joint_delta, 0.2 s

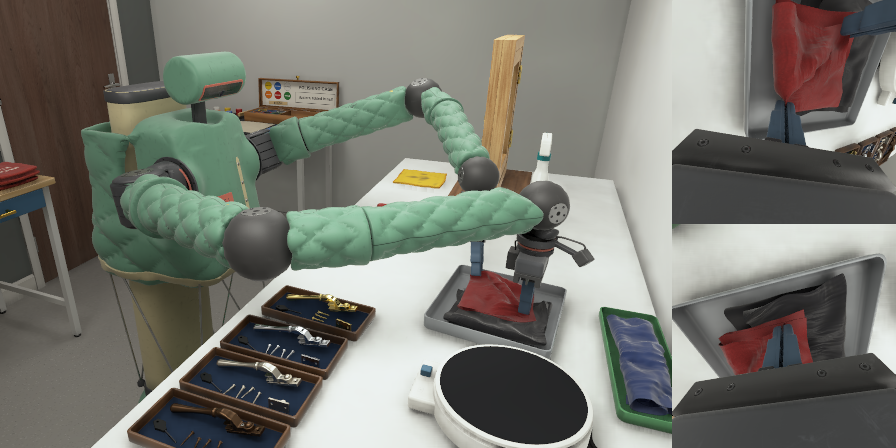R joints 99 28 -94 71 -83 93 -135, 961 -148 38, 0 0 -100, -4 -100 0, 2. L joints 113 27 -112 94 113 -50 55, 848 -52 43, 17 -43 -89, -12 -90 42, 2. Torso joints 458. Base. Camera 1003 -1059 558, -41 83 -39, 90 45 0

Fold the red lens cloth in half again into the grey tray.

R500500500500500500500498 L499500500500499500500518 B500500500
